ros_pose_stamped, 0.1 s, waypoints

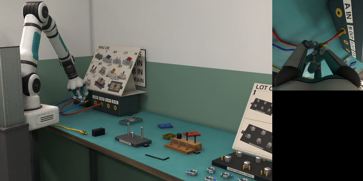R 544 122 81, 28 -16 -95, -18 -98 11, 2, tips 0 -9 145, -22 7 85, -4 -1 131, -7 12 144, 14 6 110. Base. Camera -1005 -1432 531, 79 59 -18, 60 -80 -1
pose: {position: {x: 0.5442, y: 0.1217, z: 0.0810}, orientation: {x: 0.984, y: -0.080, z: 0.146, w: 0.067}}
gripper: {position: 0.0017}
thumb: {thumb_x: 0.0000, thumb_y: -0.0090, thumb_z: 0.1455}
index: {index_x: -0.0218, index_y: 0.0071, index_z: 0.0852}
middle: {middle_x: -0.0037, middle_y: -0.0008, middle_z: 0.1314}
ring: {ring_x: -0.0065, ring_y: 0.0121, ring_z: 0.1441}
little: {little_x: 0.0141, little_y: 0.0057, little_z: 0.1097}
base: {forward: 0.0000, left: 0.0000, turn_left: 0.000}

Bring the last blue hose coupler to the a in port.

pose: {position: {x: 0.5701, y: 0.1342, z: 0.0744}, orientation: {x: 0.984, y: -0.043, z: 0.161, w: 0.061}}
gripper: {position: 0.0000}
thumb: {thumb_x: 0.0000, thumb_y: 0.0023, thumb_z: 0.1381}
index: {index_x: -0.0198, index_y: 0.0068, index_z: 0.0933}
middle: {middle_x: -0.0036, middle_y: -0.0017, middle_z: 0.1305}
ring: {ring_x: 0.0003, ring_y: -0.0020, ring_z: 0.1340}
little: {little_x: 0.0203, little_y: 0.0066, little_z: 0.0962}
base: {forward: -0.0001, left: -0.0001, turn_left: 0.000}
